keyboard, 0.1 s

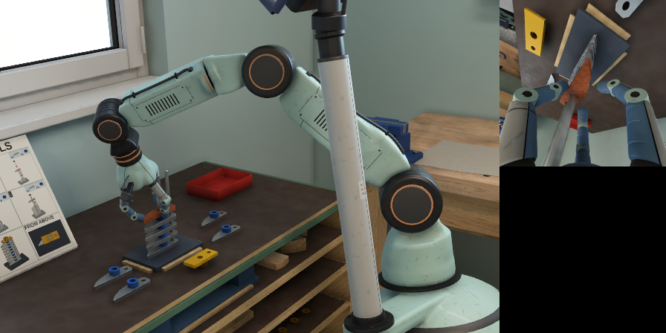R -242 581 1426, 23 93 30, -79 0 61, 50, tips 0 -33 146, 28 17 147, -29 17 146. Base. Camera 707, -1 32 95, 100 4 0

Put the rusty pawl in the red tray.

> x6 thumb 0 -4 0 middle 1 0 0
